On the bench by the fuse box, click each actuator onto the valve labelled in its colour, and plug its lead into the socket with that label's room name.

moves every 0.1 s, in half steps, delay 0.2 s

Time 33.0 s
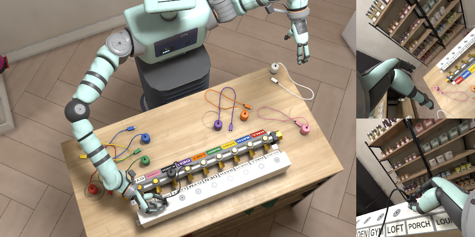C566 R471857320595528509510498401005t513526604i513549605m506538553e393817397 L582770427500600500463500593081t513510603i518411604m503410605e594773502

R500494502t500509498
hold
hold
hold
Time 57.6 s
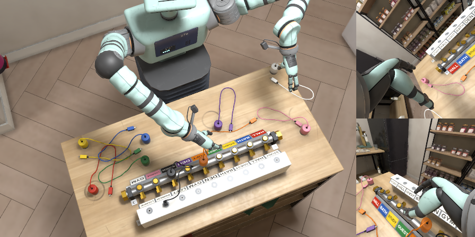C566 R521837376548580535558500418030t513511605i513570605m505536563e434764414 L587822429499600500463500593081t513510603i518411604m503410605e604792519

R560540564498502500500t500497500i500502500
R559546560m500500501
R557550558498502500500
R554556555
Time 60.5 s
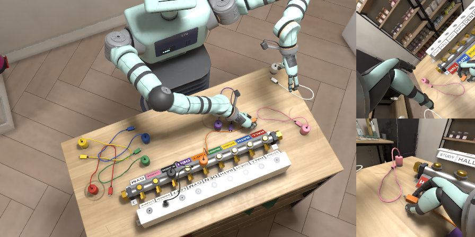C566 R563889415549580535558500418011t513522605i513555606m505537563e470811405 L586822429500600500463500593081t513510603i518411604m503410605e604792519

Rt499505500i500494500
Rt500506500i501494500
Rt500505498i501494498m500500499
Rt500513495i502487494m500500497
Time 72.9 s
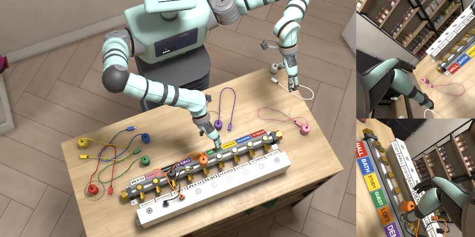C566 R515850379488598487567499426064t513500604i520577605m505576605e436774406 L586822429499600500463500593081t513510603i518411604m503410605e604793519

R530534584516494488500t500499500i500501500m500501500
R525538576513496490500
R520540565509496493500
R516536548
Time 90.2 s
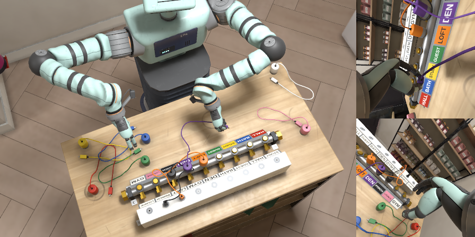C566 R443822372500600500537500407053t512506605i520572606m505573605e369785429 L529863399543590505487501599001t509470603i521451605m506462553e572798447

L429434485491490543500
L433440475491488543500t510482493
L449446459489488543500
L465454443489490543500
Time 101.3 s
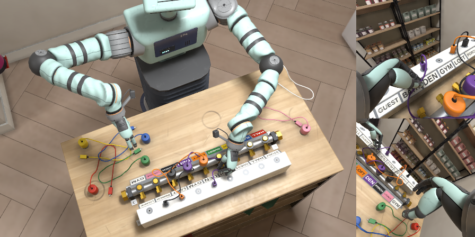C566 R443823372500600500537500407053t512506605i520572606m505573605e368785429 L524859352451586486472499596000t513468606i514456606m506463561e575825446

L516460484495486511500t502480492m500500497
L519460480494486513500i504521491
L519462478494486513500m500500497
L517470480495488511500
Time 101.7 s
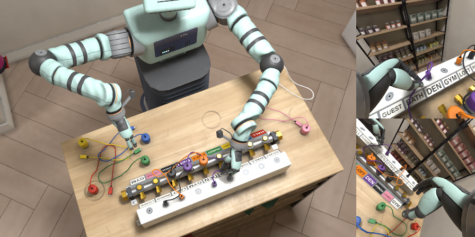C566 R443822372500600500537500407053t512506605i520572606m505573605e368785429 L527851348445581479463499593000t513468605i514456606m506463557e575823446

L514478484495492507500m500500498
L509486491m500500498
L504492499498498502500m500500498
hold
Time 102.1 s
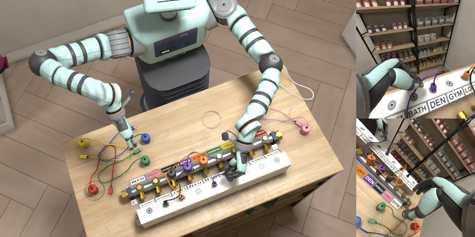C566 R443823372500600500537500407053t512506605i520572606m505573605e368785429 L530846343442577474458499591000t513468605i514456606m506463555e574822445

Lm500499498
hold
hold
R508522501t500496500i500504500m500504500
R514550498498498500500
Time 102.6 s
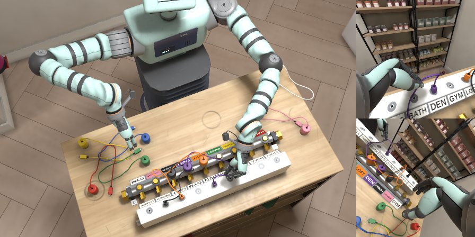C566 R443823372500600500537500407053t512506605i520572606m505573605e368785429 L530846343442577473457500590000t513468605i514456606m506462552e574822445

R517570496498496500500m500503500
R517582496500496500500
R517590496500494500500
R516592498
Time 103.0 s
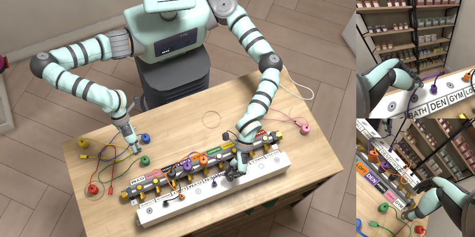C566 R446838370500600500539500408061t512503605i520576606m505576605e370786426 L530846343442577473457500590000t513468605i514456606m506462552e574822445

R514590498498496500500
R512584500498494500500
R508568499
R506548501
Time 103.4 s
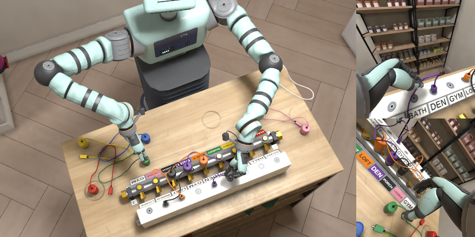C566 R449858369499600499543500410061t512503605i520576606m505576605e375788419 L530846343442577473457500590000t513468605i514456606m506462552e574822445

R504524502
R502506502
hold
hold
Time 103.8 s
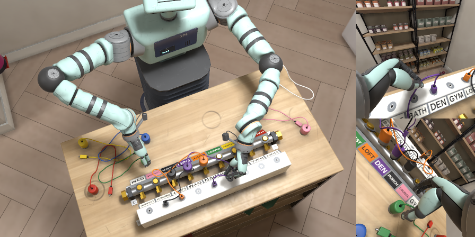C566 R450865369500600499543500410061t512503605i520576606m505576605e377790416 L530846343442577473457500590000t513468605i514456606m506462552e574822445

hold
R501514504t500504500i500496500m500495500
R501532504502498500500
R500544502t500504500i500496500m500495500
R500550502t500504500i500496500m500495500
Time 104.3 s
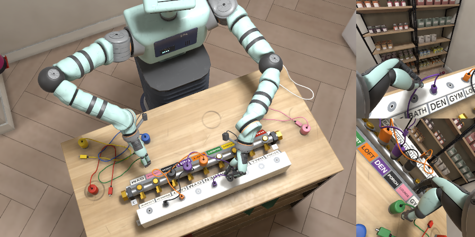C566 R450868369500600499543500410057t513504605i520574606m505574605e377791415 L530846343442577473457500590000t513468605i514456606m506462552e574822445

R501548504t500504500i500496500m500495500
R501542504500500498500t500504500i500496500m500495500
R501532504t500504500i500495500m500495500
R500520504t500504500i500495500m500495500
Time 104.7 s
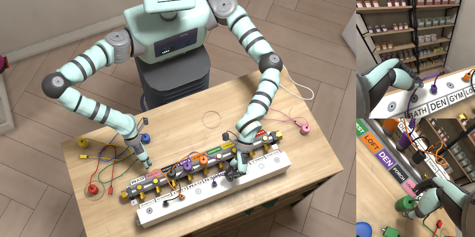C566 R450879369500600500544501410047t513509605i520569606m505568605e380796411 L530846343442577473457500590000t513468605i514456606m506462552e574822445

R500508504t500504500i500495500m500495500
Rt500504500i500494500m500495500
Rt500504500i500494500m500495500
Rt500505500i500494500m500495500
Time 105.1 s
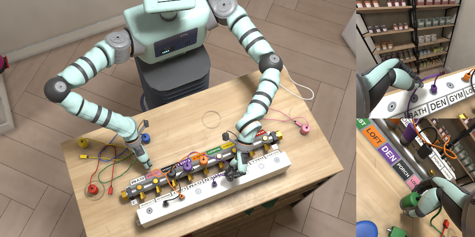C566 R449884369501600501544500410038t513513605i520564606m505562605e380797409 L530846343442577473457500590000t513468605i514456606m506462552e574822445

Rt500500499i500494500m500499500
Ri500494500
Rt500507499i500497499m500496499
Rt501519497i499494498m500491497
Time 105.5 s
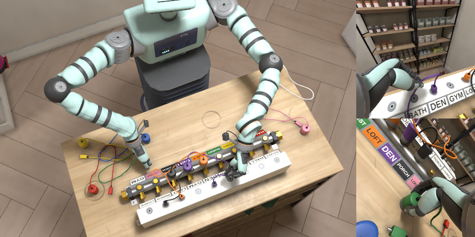C566 R449883369501600501544500410031t513514604i520557606m505559606e380797409 L530846343442577473457500590000t513468605i514456606m506462552e574822445

Rt502524495i499492497m500490496
Rt502522495
Rt502522494i498490497m499489496
Rm499488496
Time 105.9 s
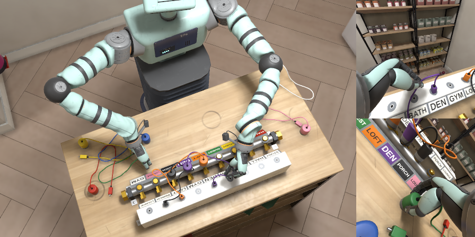C566 R449884369501600501544500410028t513516604i520556605m506558605e380797409 L530846343442577473457500590000t513468605i514456606m506462552e574822445

R502494502t502523494i498489497
R503476504
R505452505t502524493
R511428509t502525493m500487495
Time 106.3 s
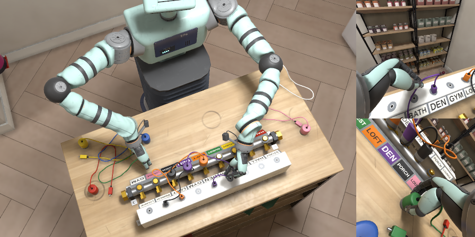C566 R450883369501600501544500410028t513517604i520556605m505558605e380796410 L530846343442577473457500590000t513468605i514456606m506462552e574822445

R516414514i499488497
R528408520t502528491i499487496m500486494
R541408523500502500500t502529491i498486496m499485494
R557416529m499485494
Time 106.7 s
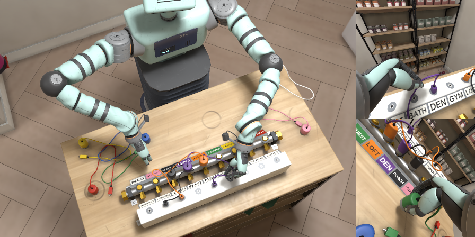C566 R452867371501600500544500410027t513517604i520556605m505558605e378790415 L530846343442577473457500590000t513468605i514456606m506462552e574822445

R568426535500502500500e548456486
R580438536500504500500e567450480
R588450535
R594462534500502500500
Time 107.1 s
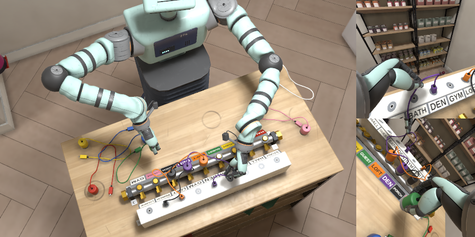C566 R465850377501600500542500409027t513517605i520556606m505558605e388781413 L530846343442577473457500590000t513468605i514456606m506462552e574822445

R597470530
R599476527500502498500
R602480523500502498500
R603484513500502500500
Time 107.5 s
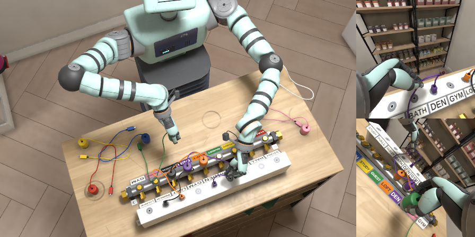C566 R486843384500600501540500409027t513517605i520556606m505558605e408773408 L530846343442577473457500590000t513468605i514456606m506462552e574822445

R600486503500502500500
R595492484500502498500
R585502464498502498500
R568520452498502498500
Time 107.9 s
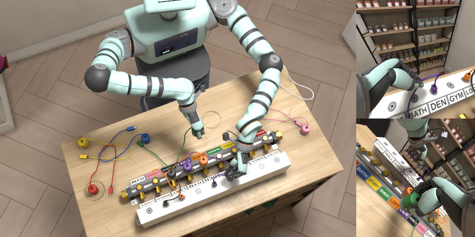C566 R509840385500600501539501408027t513517605i520556606m505558605e430773406 L531846343442577473457500590000t513468605i514456606m506462552e574822445

R553540448498502498500
R534558452
R519568460
R507560473
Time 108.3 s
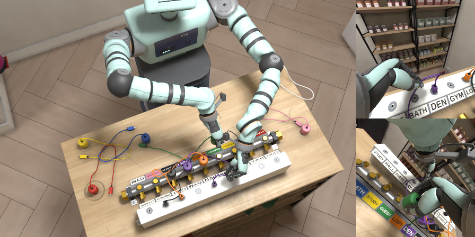C566 R523847376500600502537501407027t513517605i520556606m505558605e444781403 L531846343442577473457500590000t513468605i514456606m506462552e574822445

R500544484
R497526492
hold
hold
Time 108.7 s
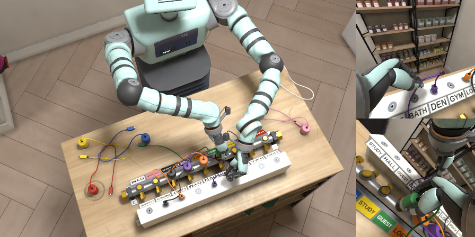C566 R526859370501600501537501407027t513517605i520556606m505558605e447788400 L531846343442577473457500590000t513468605i514456606m506462552e574822445

hold
R498498502
hold
hold
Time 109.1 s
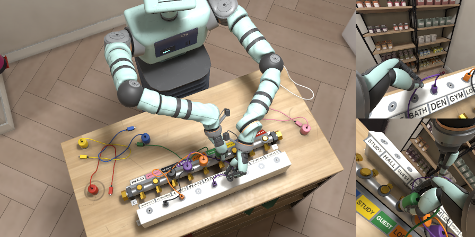C566 R526860370501600501537500407027t513517605i520556606m505558605e447788400 L531846343442577473457500590000t513468605i514456606m506462552e574822445

hold
hold
hold
hold
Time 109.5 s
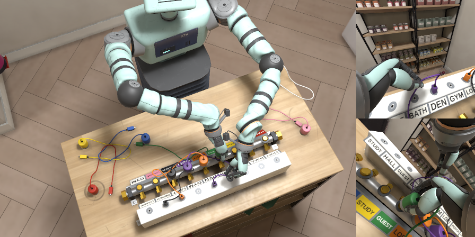C566 R526860370501600501537500407027t513517605i520556606m505558605e447788400 L531846343442577473457500590000t513468605i514456606m506462552e574822445

hold
hold
hold
hold
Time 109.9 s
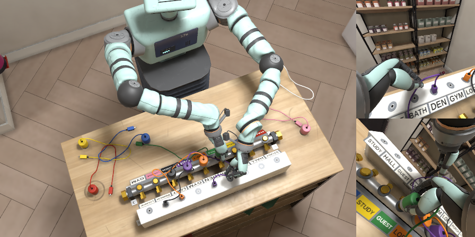C566 R526860370501600501537500407027t513517605i520556606m505558605e447788400 L531846343442577473457500590000t513468605i514456606m506462552e574822445

hold
hold
hold
hold
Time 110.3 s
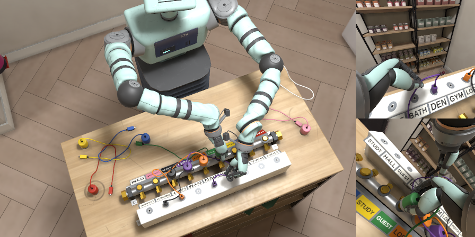C566 R526860370501600501537500407027t513517605i520556606m505558605e447788400 L531846343442577473457500590000t513468605i514456606m506462552e574822445

hold
R498510500
R498522498498500502500
R498522498
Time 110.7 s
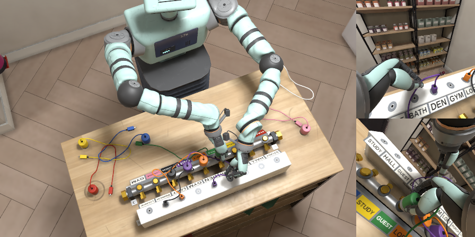C566 R526860370501600501537500407027t513517605i520556606m505558605e447789400 L531846343442577473457500590000t513468605i514456606m506462552e574822445

R500516502t503531490i498484495m500484494
R498512504
R498512502
R498510502t503532489m500483493
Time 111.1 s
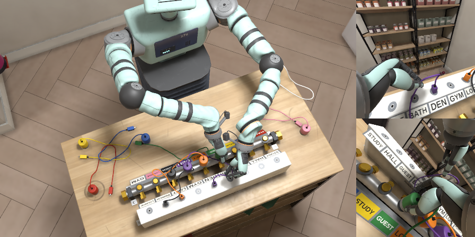C566 R526865369500600500537500407027t513517605i520556606m505557606e448791399 L531846343442577473457500590000t513468605i514456606m506462552e574822445

R498508502
R498512502
R498516502
R498520502
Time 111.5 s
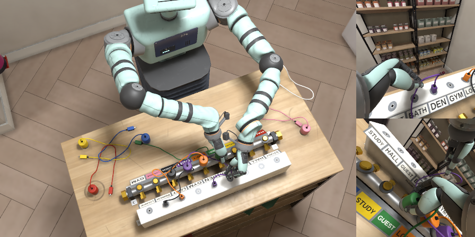C566 R526867369500600499537499407027t513517605i520555606m506557606e448792399 L530846343442577473457500590000t513468605i514456606m506462552e574822445

R498522502
hold
R498520502
hold
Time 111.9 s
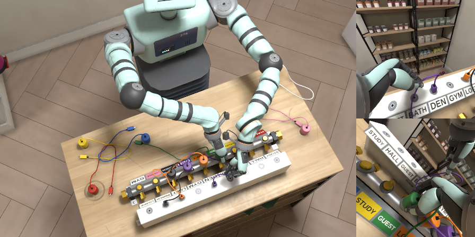C566 R526867369501600499537499407027t513517605i520555606m507557605e448793399 L530846344442577473457500590000t513468605i514456606m506462552e574822445

hold
R500508502
R498498502
R498496502500500500500
R500494504
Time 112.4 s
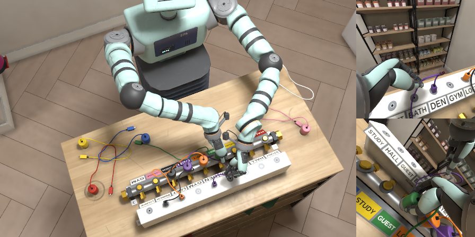C566 R525867369500600500537500407027t512516605i520555606m507557605e448792399 L530846343442577473457500590000t513468605i514456606m506462552e574822445

R498492504
hold
hold
R500496502
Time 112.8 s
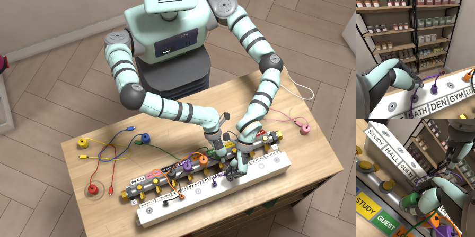C566 R525867369500600500537500407027t513516605i520555606m507557606e448792399 L531846343442577473457500590000t513468605i514456606m506462552e574822445

R500498502t502523494i498491497m498490496
Rt501505499i500506500m499504499
Rt500492500i501515500m500514500
R498498502t500489500i500517500m500515500
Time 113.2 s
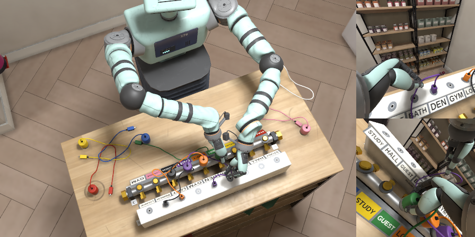C566 R525867369500600500537500407028t512516605i520557606m506558606e448792399 L531846343442577473457500590000t513468605i514456606m506462552e574822445

Rt500489500m500512500
R500492502t500495499i499505499m499505499
R500480502t500499500
R498462502m500501500
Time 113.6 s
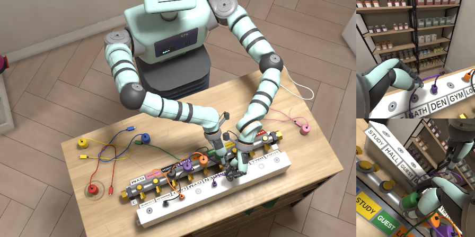C566 R525867369500600500537500407053t512506605i520572606m506572605e448792399 L531846343442577473457500590000t513468605i514456606m506462552e574822445

R498448504m500500501
R498440504
R498440502m500499500
R500450502
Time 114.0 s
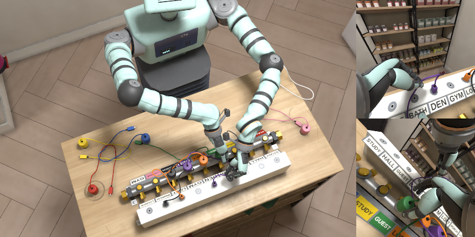C566 R525856369500600500537500407054t512506605i520572605m505573606e446786401 L531846343442577473457500590000t513468605i514456606m506462552e574822445

R500466502
R498482502
R498492502
hold
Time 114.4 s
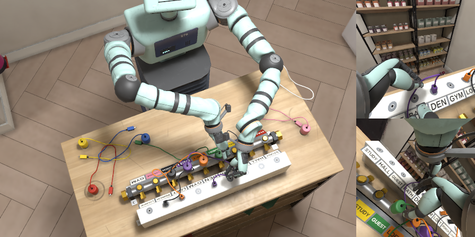C566 R525849369500600500537500407053t512506605i520572605m505572605e445783402 L531846343442577473457500590000t513468605i514456606m506462552e574822445

hold
hold
hold
R498498502
R496500501
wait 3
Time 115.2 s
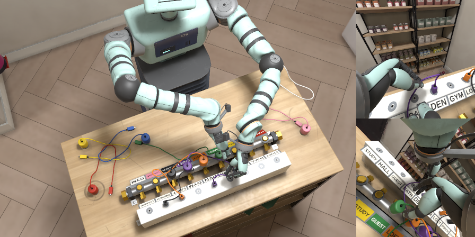C566 R525849369500600500537500407053t512506605i520572605m505572605e445783402 L531846343442577473457500590000t513468605i514456606m506462552e574822445

R477486509500494500500t500496500i500504500m500505500 Lt502484494i503515494m500500501
R451478518500486500500 Lt500505500i500494501m500501504
R430478526500476500500 L495498505t500528501i499470502m500503507
R416484528500470500500m500501500 L495502507t500536499i499465500m500501506
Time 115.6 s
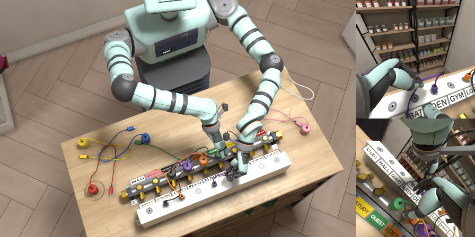C566 R522848370500600500540500408057t512505605i520574605m505574605e442782402 L531846343442577473457500590000t513468605i514456606m506462553e574822445

R409494531502468500500 L495504509t500531498i499469498
R405502532502466500500 L493508511t500516497i500483497m500499504
R405508532502466502500 L492510513t500506499
R405514532500466502500 L494510513i500497500
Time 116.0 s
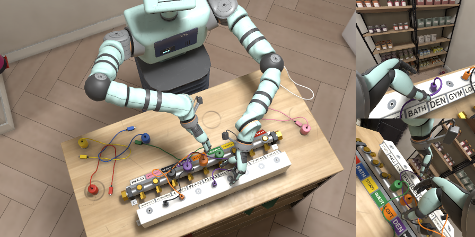C566 R504846376501600500559499420061t512502605i520576605m505577605e421779402 L530847344442577473457500590046t512501605i512422606m506464559e575823446

R407516533500468502500 L494506513
R407520533502472502500e405520534 L496504514
R407522533502480502500e410520541 L502498512i500501500
R409526533502486500500 L509490511
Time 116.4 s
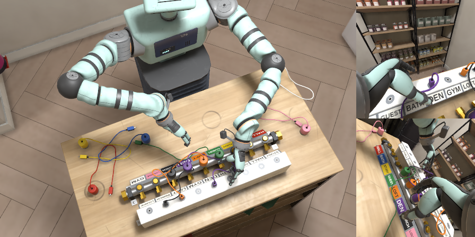C566 R481850383501600499579499438061t512502605i520576605m505577605e392783408 L528850347442577473457500590053t512505605i512416605m506463562e577824447

R411530533 L516478514
R413534531502498502500 L522468517
R422536528 L528460520
R434540524 L534454520e520472515
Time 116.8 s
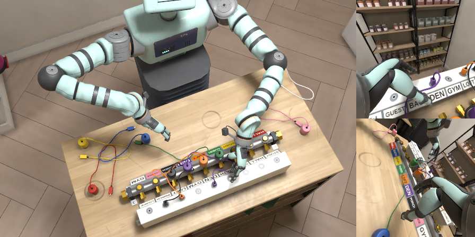C566 R461856390501600500582499443061t512502605i520576605m505577605e373791420 L532846349442577473457500590052t512505605i513417605m506463562e580823449

R451536518 L534454520
R468528514 L530460518
R483516508 L523470513
L515478510
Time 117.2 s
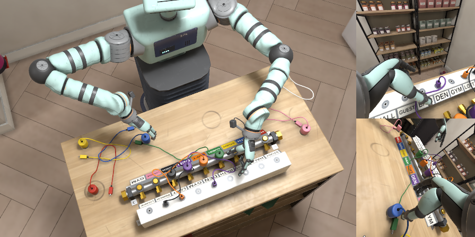C566 R450865394501600500582499443061t512502605i520576605m505577605e364796429 L538837353442577473457500590052t512505605i513417605m506463562e585817453

R500498502 L509488507
hold
hold
L500496504
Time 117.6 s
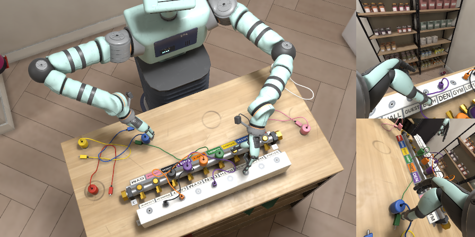C566 R449866394500600500582500443061t512502605i520576605m505577605e363797429 L540835354442577473457500590052t512505605i513417605m506463562e586816454

hold
hold
R502496502
R504496502
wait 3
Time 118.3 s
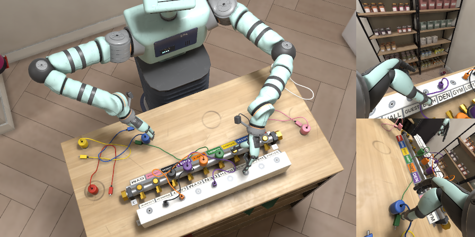C566 R449865394500600500582500443061t512502605i520576605m505577605e364797429 L540835354442577473457500590052t512505605i513417605m506463562e586816454

R500514504t500503500i500494500m500495500
R500532502500498500500
R502544502i500494500m500495500
R502550502t500503500i500494500m500495500
R502548502t500503500i500494501m500495500
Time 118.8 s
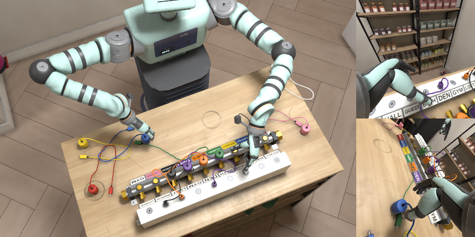C566 R449870394500600500583500444055t512505605i520571605m505573605e365797426 L540835354442577473457500590052t512505605i513417605m506463562e586816454

R502540502t500503500i500495500m500495500
R500530504t500503500i500495500m500495500
R500520504t500504500i500495500m500495500
R502510502i500495500m500495500
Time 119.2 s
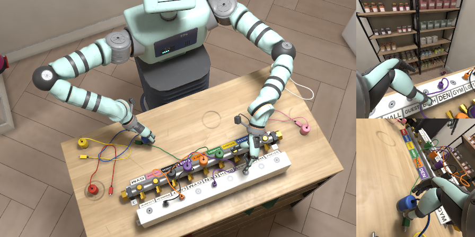C566 R449881394500600500583500444045t512507605i520565605m505567605e368800421 L540835354442577473457500590052t512505605i513417605m506463562e586816454

Rt500504500i500495500m500495500
Rt500505500i500495500m500495500
R500496504i500495500m500495500
Rt500505500i500495500m500495500
